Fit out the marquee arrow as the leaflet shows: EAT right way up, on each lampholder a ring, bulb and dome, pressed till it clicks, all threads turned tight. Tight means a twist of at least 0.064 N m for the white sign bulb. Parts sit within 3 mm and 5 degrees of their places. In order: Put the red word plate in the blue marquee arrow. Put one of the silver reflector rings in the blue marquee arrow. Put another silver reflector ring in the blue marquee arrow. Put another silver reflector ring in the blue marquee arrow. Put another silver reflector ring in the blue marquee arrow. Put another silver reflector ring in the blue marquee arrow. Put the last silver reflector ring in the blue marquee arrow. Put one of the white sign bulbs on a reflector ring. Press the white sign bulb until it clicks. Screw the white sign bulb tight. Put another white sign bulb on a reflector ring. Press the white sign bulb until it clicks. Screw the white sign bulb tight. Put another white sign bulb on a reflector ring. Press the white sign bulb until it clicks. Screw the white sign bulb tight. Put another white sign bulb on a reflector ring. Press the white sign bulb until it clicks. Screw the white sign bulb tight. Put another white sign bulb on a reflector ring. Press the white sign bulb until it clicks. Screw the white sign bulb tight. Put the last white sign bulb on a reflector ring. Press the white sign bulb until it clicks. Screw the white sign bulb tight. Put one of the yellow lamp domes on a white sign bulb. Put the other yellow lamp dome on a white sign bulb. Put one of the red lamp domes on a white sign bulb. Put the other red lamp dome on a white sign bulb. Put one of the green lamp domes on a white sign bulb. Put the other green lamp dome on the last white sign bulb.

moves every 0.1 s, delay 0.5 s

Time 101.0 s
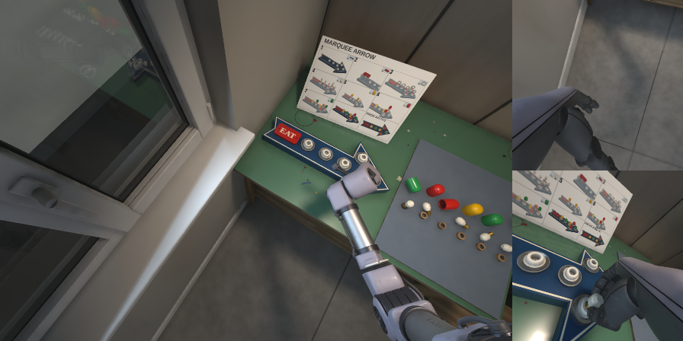C569 R587708326498600500581501559018t515531624i522564625m505563624r488542556l472540551e577649228 L459766142530561427520421442096t515512623i526395624m505394625r484394622l460398603e465640153

R501499501499552500500
R501499501499552500500t502511497i500494499m500495499
R501499500499551500500t501504499i500498499m500498499
R501499500499548500500t500499500i500501500m500500499
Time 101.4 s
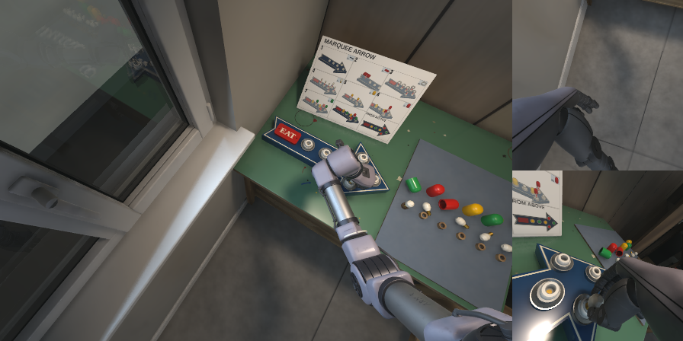C569 R587708326499600501599501488018t514530624i522563625m505563624r488543556l472540551e566648245 L459767142531561427520421442096t515512623i526395624m505394625r484394622l460398603e465640153

R501499500499530500500m500500499
R501498500499512500500t500499500i500501500m500501500
Ri500501500
R500499500t501497500i500503500m500503500
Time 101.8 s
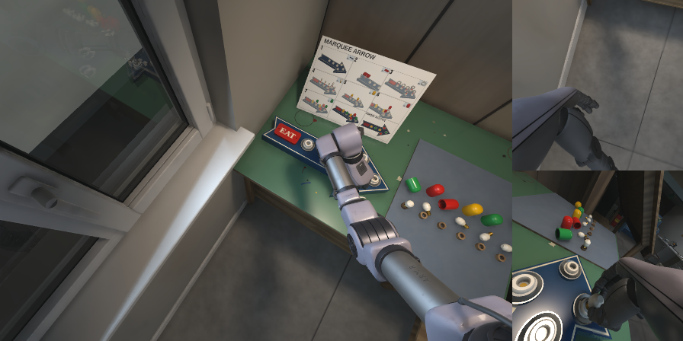C569 R587708326500600501563501422018t514530624i522564625m505563625r488543556l472540551e564640265 L459767142531561427520421443096t515512623i526395624m505394625r484394622l460398603e465640153

Rt501494500i500505500m500505500r500499503l500499502
Rm500505500r500498506l501498505
Ri500503500r500498508l501498506
R500500500500497500500m500502501r500499506l500498505
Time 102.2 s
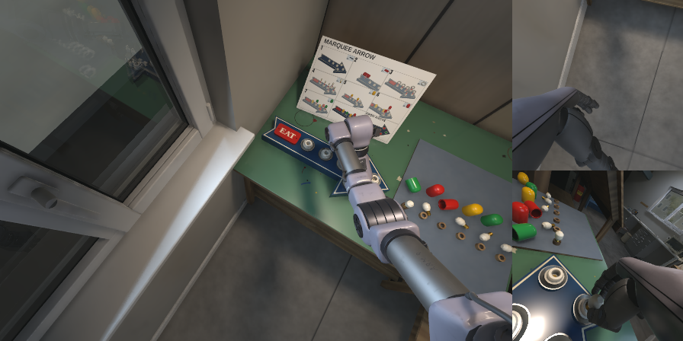C569 R588708326500600500531500405022t514528624i522565625m505565624r488543556l472540551e567634275 L459767142531561427520421443096t515512623i526395624m505394625r484394622l460398603e465640153

R500500500500479500500i500501501r500500504l500499504
R499501500500460500500r500500502
R498501499500451500500i500501500r500500502
R499501500500449500500l500500501
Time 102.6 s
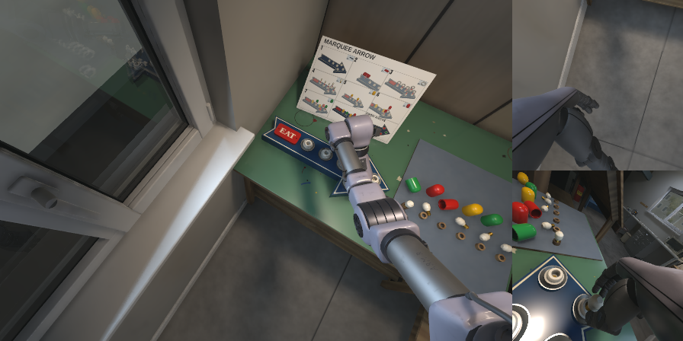C569 R588708326500600500531500405032t515523624i523570625m505570624r488541560l473539554e567634275 L459767142531561427520421443096t515512623i526395624m505394625r484394622l460398603e465640153

R500500500501448500500
R499500500501449499500
R499501499501449499500
R499501499501449500500
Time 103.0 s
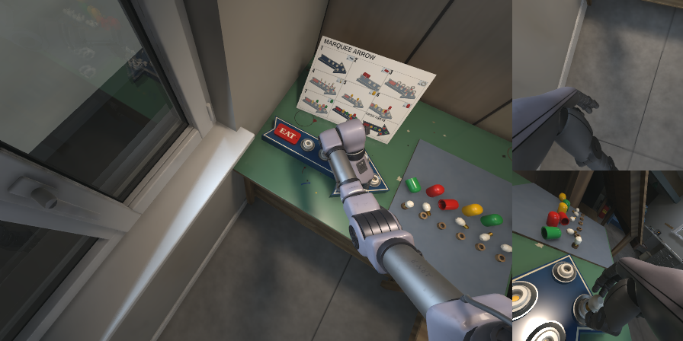C569 R588708326500600500565500424034t515522624i523571626m505571625r489540565l473537559e565638270 L459767142531561427520421443096t515512623i526395624m505394625r484394622l460398603e465640153

R500500499501448500500
R500500499501449500500
R500500500501449500500
R500499500501448500500
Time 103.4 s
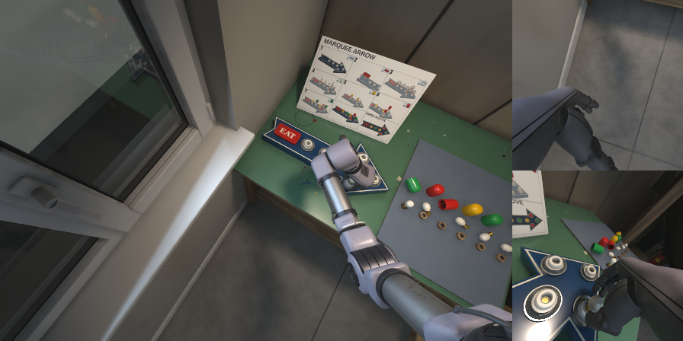C569 R587708326500600500599500489034t515522624i523572625m505571625r489540566l473537559e565647251 L459766142531561427520421443096t515512623i526395624m505394625r484394622l460398603e465640153

R500499499501449501500
R500499499500449501500
R500499500500448501500
R500499500501449501500
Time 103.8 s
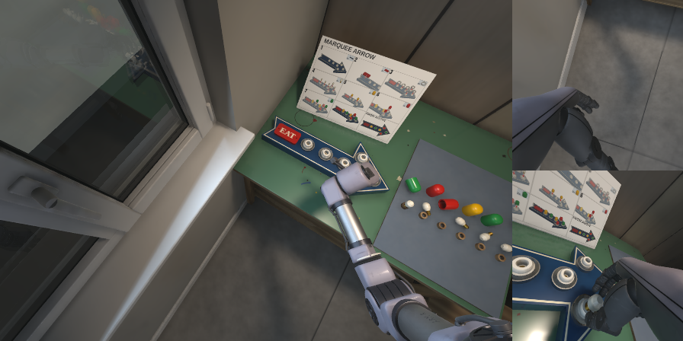C569 R587708326500600499579500561034t515522624i523572625m505571625r489540566l473537560e573650232 L459766142531561427520421443096t515512623i526395624m505394625r484394622l460398603e465640153

R501499500501449501500
R501500500500451501500
R501499500500450502500
R500498500499449502500
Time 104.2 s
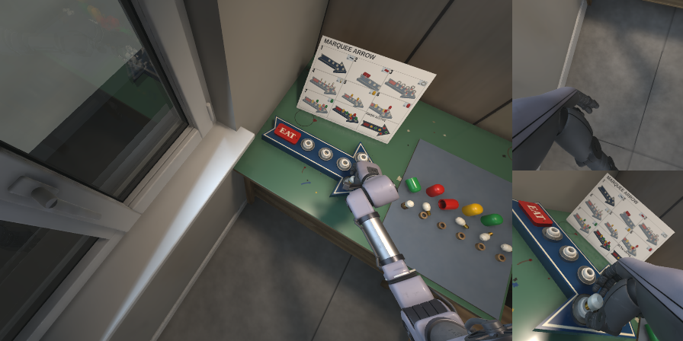C569 R587708326501600499516501599034t515522624i523572625m505571625r489540566l473537560e590646223 L459766142531561427520421443096t515512623i526395624m505394625r484394622l460398603e465640154

R501498501499449501500
R500498502500448501500i500499500m500498500
R500499501500448502500t500504500i500496500m500495500
R499499500499448501500t500508500i499493500m500495500
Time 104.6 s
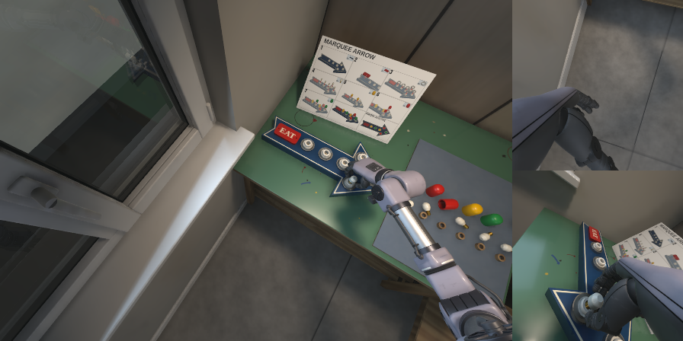C569 R587709326502600500445501583034t515522624i523572625m505571625r489540566l473537560e607637228 L460767142531561427520421443096t515512623i526395624m505394625r484394622l460398603e465640154

R499499501499449500500t500510500i499490500m500495500
R499499501498453500500t500503500i500496500m500495500
R500499500498487500500t500503501i500501500m500495500
R500499499499526500500t501503499i500496499m500498499r500500499
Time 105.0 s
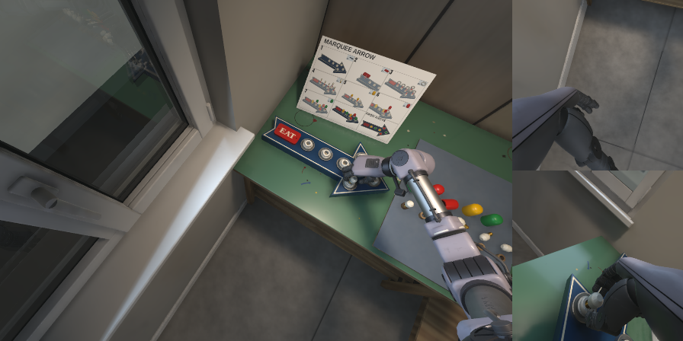C569 R588708326501600501403501523033t515522624i523571625m505570625r489540566l473537560e609633245 L459767142531561427520421442096t515512623i526395624m505394625r484394622l460398603e465640153

R502501497499546500500t501511497i499493498m500497498r500500497l500500498
R500500498499551500500t502516494i499489497m500493496
R499500500500551500500t502514495r500500497l500500497
R499500499501552501500t502515496m500491497r500500497
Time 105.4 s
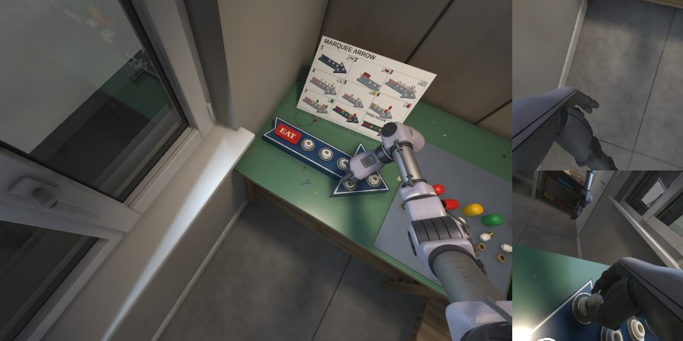C569 R587708326499600501410500457021t515529624i522565626m505564626r489540566l473537560e595633265 L459767142531561427520421442096t515512623i526395624m505394625r484394622l460398603e465640153

R499500500501552501500l500500498
R499500500501551500500m500493498r500500497l500500498
R499500500501551500500t502515495m500493497l500500498
R499500500502550500500r500501497l500500498
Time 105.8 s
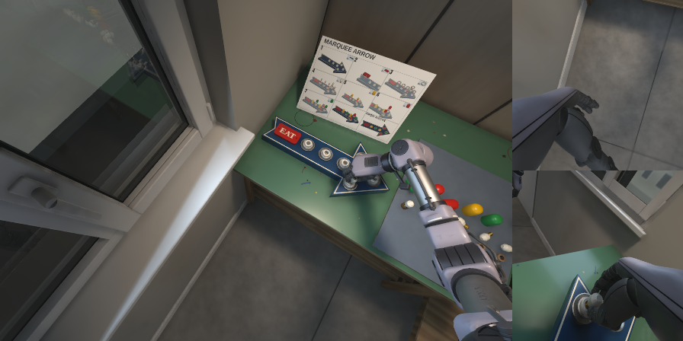C569 R588708326501600499402501521017t515531624i522565625m505563625r489540563l473537558e606633251 L459767142531561427520421443096t515512623i526395624m505394625r484394622l460398603e465640153

R499500501502551500500
R499500501501551500500r500501498l500501498
R499500501501552500500
R499500502501551499500r500501498
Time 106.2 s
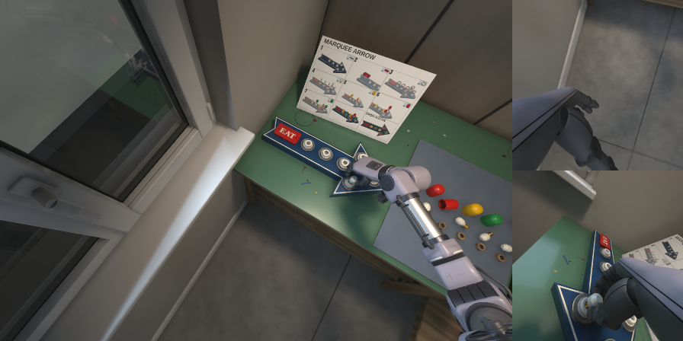C569 R588708326501600499443501582017t515531624i522564625m505562625r489541560l473537555e610635232 L459767142531561427520421443096t515512623i526395624m505394625r484394622l460398603e465640153

R499500502500552499500
R500499502500553499500t502516495r500501499l500501499
R500499502500552499500
R500500502500552499500
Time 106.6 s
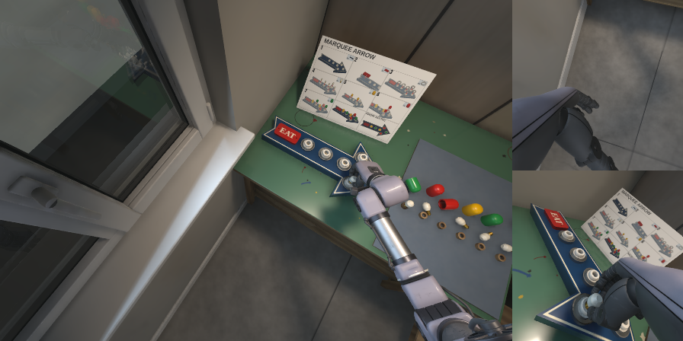C569 R587708326499600499514501599017t515531624i522564625m505562625r488542557l473538553e596643223 L459766142531561427520421443096t515512623i526395624m505394625r484394622l460398603e465640154

R501499502500551499500
R501499502499551499500m500494498l500501499
R501499502499551499500
R501499502499552499500
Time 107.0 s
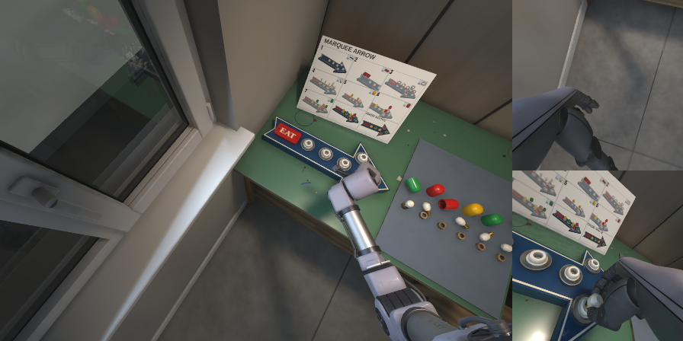C569 R587709326499600500579501562017t515530624i522563625m505562625r488543556l473539552e578649228 L459766142530561427520421443096t515512623i526395624m505394625r484394622l460398603e465640154

R502499502499552499500
R502499501500551500500t503514496i499493498m500495498
R502499501500551500500t501506498i500497499m500498499
R502499501499551500500t501500500i500501500m500500499
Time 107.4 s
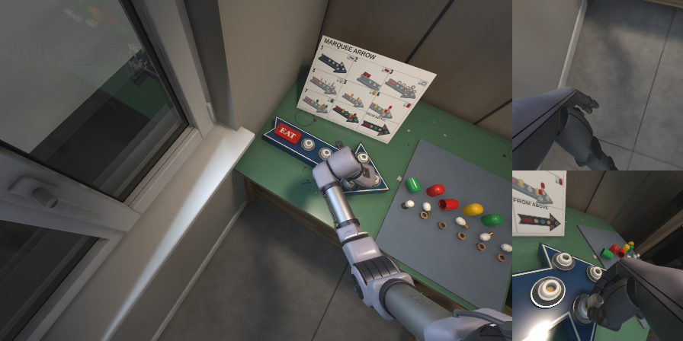C569 R587709326499600500600501491017t514530624i522563625m505562625r488543556l472540551e567648245 L459766142531561427520421443096t515512623i526395624m505394625r484394622l460398603e465640154

R501499501499536500500t500499500m500501500
R501499500499515500500i500501500
Rt500499500i500501500m500500499
Rt500498500i500502500m500501500
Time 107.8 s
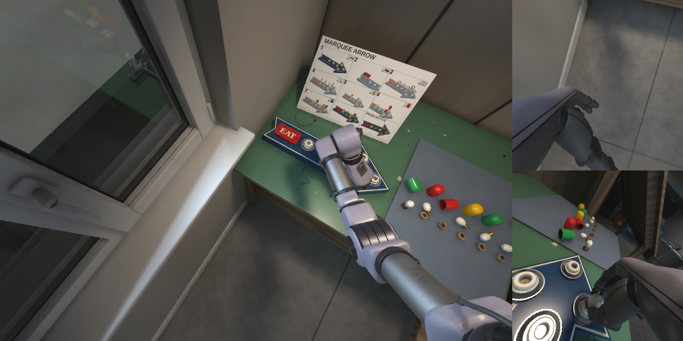C569 R587709326500600501566501425017t514530624i522563625m505562625r488543556l472540551e564641264 L459767142531561427520421442096t515512623i526395624m505394625r484394622l460398603e465640153

Rt501494500i501506500m500507500r500499502l500499502
Rt501494500m500507500r500499505l500499504
Rt501496500m500505500r500499505l500499505
R500500500500499500500r500499505l500499505
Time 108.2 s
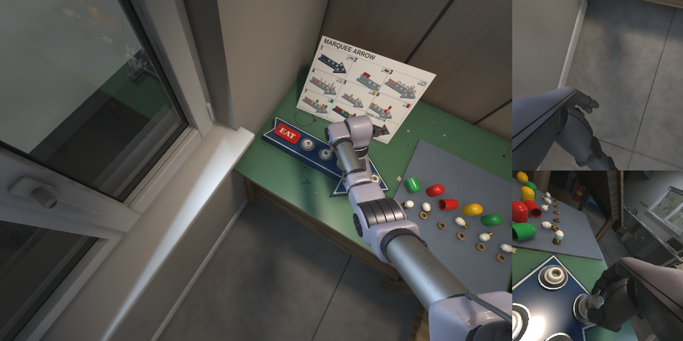C569 R588709326500600500531500405021t514528624i522565625m505564625r488543556l472540551e567634275 L459767142531561427520421443096t515512623i526395624m505394625r484394622l460398603e465640153

R500500501500483500500r500499505l500499504
R500500501500463500500r500499505l500499503
R498501499500451500500r500499503l500499502
R498501499500448500500
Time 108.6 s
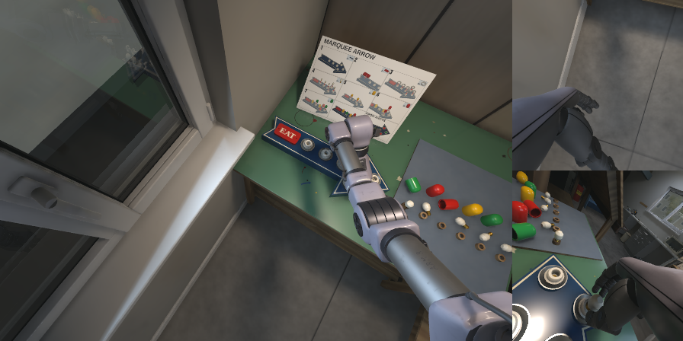C569 R588709326500600500531500405033t514523624i523570625m505571625r488542559l473539553e567634276 L459767142531561427520421443096t515512623i526395624m505394625r484394622l460398603e465640153

R499500500501448500500l500500501
R499500500501447500500
R499500499501449499500
R499500499501449499500
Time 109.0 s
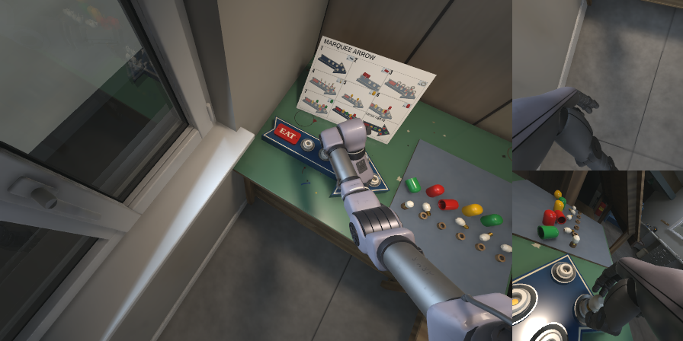C569 R588708327500600500562500421034t515522624i523571625m505571625r489540565l473538558e565637271 L459767142531561427520421443096t515512623i526395624m505394625r484394622l460398603e465640153

R500500500501449500500
R500500499501449500500
R500500499501449500500
R499500499501448501500
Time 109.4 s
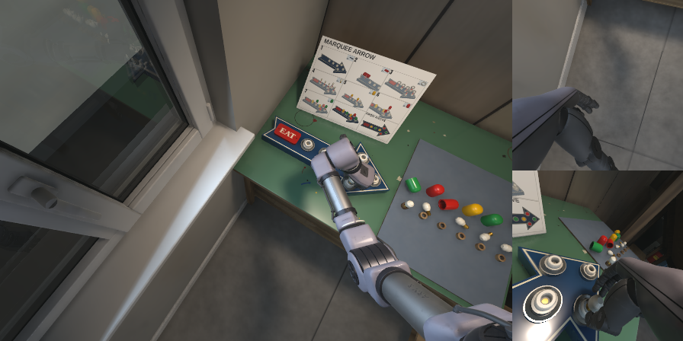C569 R587709326499600500599501487034t515522624i523571625m505571625r489540566l473538559e565646252 L459767142531561427520421443096t515512623i526395624m505394625r484394622l460398603e465640153

R500499500501448501500
R500499500501449501500
R500499500501449501500
R500499500500449501500
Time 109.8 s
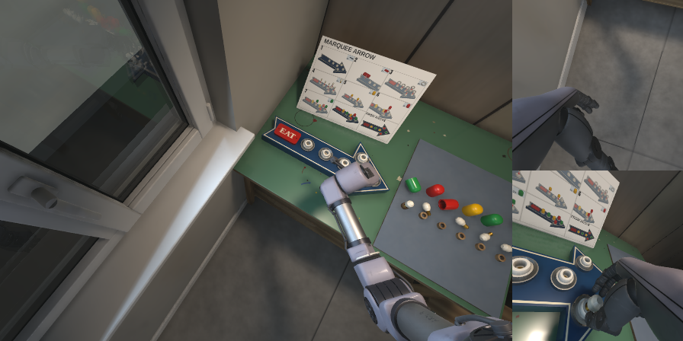C569 R587709326500600499581500558034t515522624i523571625m505571625r489540566l473538559e573650233 L459767142531561427520421443096t515512623i526395624m505394625r484394622l460398603e465640153

R501499500500449501500
R501498500500450501500
R501499500500450502500
R500499500500450502500
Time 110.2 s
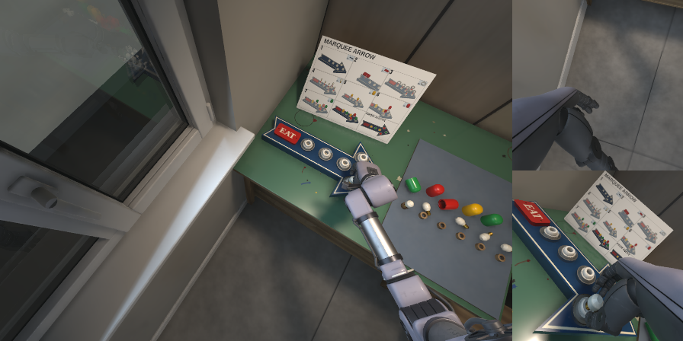C569 R587709326501600499519501598034t515522624i523571625m505571625r489540566l473538559e589646223 L459766142531561427520421443096t515512623i526395624m505394625r484394622l460398603e465640153

R500498501500448502500
R500498501500448501500
R500498501499449501500t500503500i500496500m500497500
R499499501499448501500t500507500i499493500m500493500
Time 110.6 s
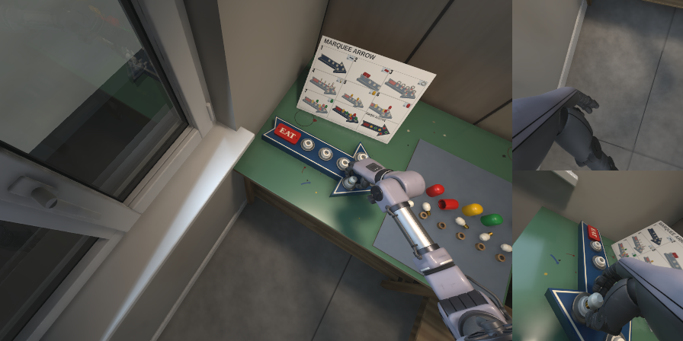C569 R588709326502600499447501585034t515522624i523571625m505571625r489540566l473538559e606638228 L460767142531561427520421443096t515512623i526395624m505394625r484394622l460398603e465640153

R499498501499449501500t500510500i499490500m500490500
R499498501499449500500t500503500i500495500m500496500
R499499500499479500500t500503500i500501500m500501500
R500499500499519500500i500496499m500498499
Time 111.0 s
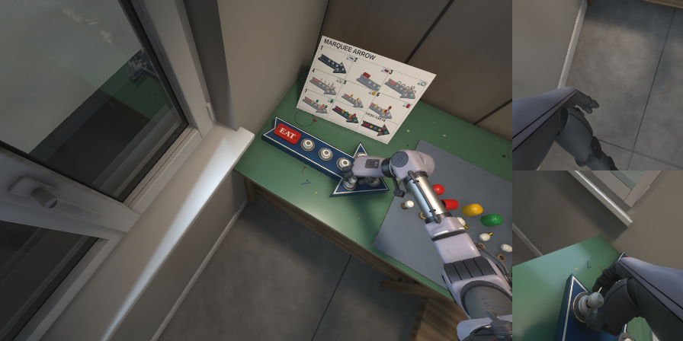C569 R588709326501600501403501524034t515522624i523571625m505571625r489540566l473538559e609633244 L460767142531561427520421442096t515512623i526395624m505394625r484394622l460398603e465640153

R502501498499544499500t501510497i499493498m500495498r500500498l500500498
R500500499499551500500t502514495i499490497m500492497r500500497
R499500500500551501500t502515495i499490497m500492497l500500497
R500500500501551501500r500500497
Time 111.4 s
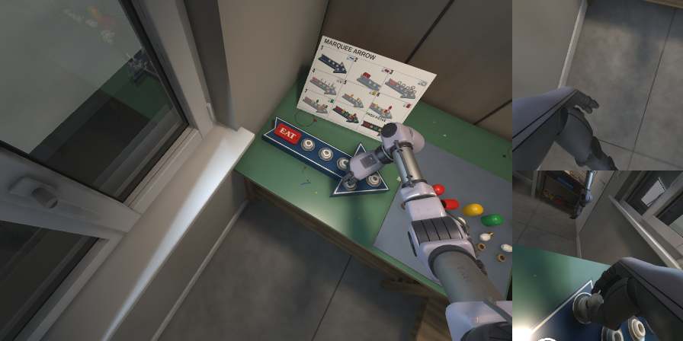C569 R587709326499600501410500456021t515529624i522565626m505564625r489540566l473538559e595633265 L459767142531561427520421442096t515512623i526395624m505394625r484394622l460398603e465640153

R500500500501551500500r500500497l500500498
R499500500501552500500l500500498
R499500501501551500500r500500497l500500498
R499499501502550500500
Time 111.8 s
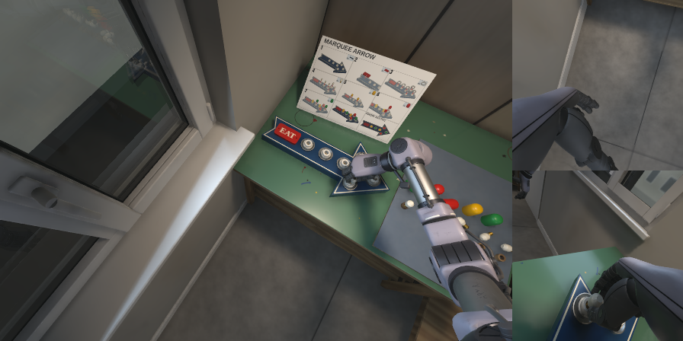C569 R588709326501600499401501517018t515531623i522564625m505563624r489540564l473538558e604633252 L459766142531561427520421443096t515512623i526395624m505394625r484394622l460398603e465640154

R499499501502550500500r500501497l500501498
R499500501501550500500
R499500502501552499500
R500499502501552499500r500501499l500501498
